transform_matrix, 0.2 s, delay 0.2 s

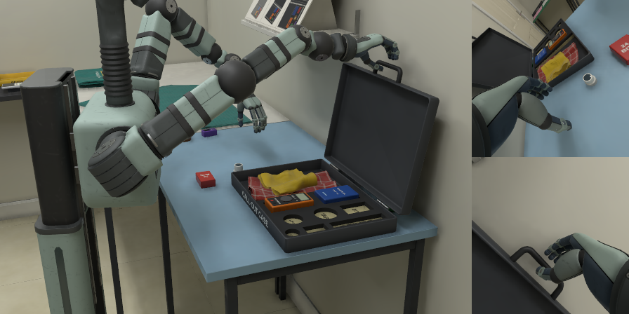R 715 116 1168, 68 18 -71, 69 19 70, 26, tips 13 20 104, 17 58 105, 3 58 105, -10 59 102. L 383 369 924, 0 -1 -100, -57 82 -1, 66, tips 13 0 105, 17 -79 105, 3 -79 105, -11 -79 102. Base. Camera 258 -1296 1484, 5 93 -37, 100 -6 -2
right matrix: -0.256 0.685 0.682 0.715 0.967 0.185 0.177 0.116 -0.005 0.704 -0.710 1.168; gripper: 0.026; thumb: 0.013 0.020 0.104; index: 0.017 0.058 0.105; middle: 0.003 0.058 0.105; ring: -0.010 0.059 0.102
left matrix: -0.825 -0.566 0.000 0.383 -0.566 0.825 -0.007 0.369 0.004 -0.006 -1.000 0.924; gripper: 0.066; thumb: 0.013 0.000 0.105; index: 0.017 -0.079 0.105; middle: 0.003 -0.079 0.105; ring: -0.011 -0.079 0.102
base: 0.000 0.000 0.000

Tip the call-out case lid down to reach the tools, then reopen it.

right matrix: -0.256 0.685 0.683 0.725 0.967 0.185 0.177 0.118 -0.005 0.705 -0.709 1.157; thumb: 0.013 0.020 0.105; index: 0.017 0.059 0.105
left thumb: 0.012 0.000 0.105; middle: 0.003 -0.079 0.106
